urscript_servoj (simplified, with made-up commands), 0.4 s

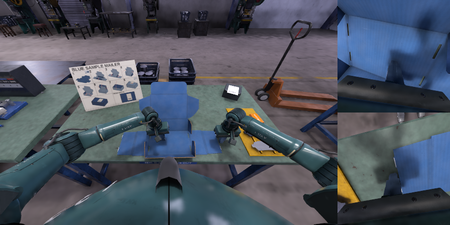R joints 36 48 -53 93 -124 85 -146, 440 -298 12, 0 -2 -100, -2 100 -2, 0. L joints 50 22 -73 84 -118 73 -124, 454 32 15, 1 -26 -97, 1 97 -26, 0. Torso joints 476. Base. Head 0 46. Camera 107 0 586, 70 0 -72, 0 -100 0
right: servoj([0.6256, 0.8409, -0.9249, 1.6180, -2.1672, 1.4787, -2.5508])
right: rq_move(255)
left: servoj([0.8762, 0.3894, -1.2767, 1.4679, -2.0634, 1.2728, -2.1660])
left: rq_move(255)
set_torso([0.476])
set_base([0.000, 0.000, 0.0000])
set_head([0.0013, 0.8016])

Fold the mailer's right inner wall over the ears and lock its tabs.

right: servoj([0.6620, 0.8392, -0.9140, 1.6826, -2.1377, 1.5486, -2.5042])
left: servoj([0.8623, 0.3789, -1.2843, 1.4377, -2.0688, 1.2503, -2.1797])
set_torso([0.475])
set_base([0.000, 0.000, 0.0005])
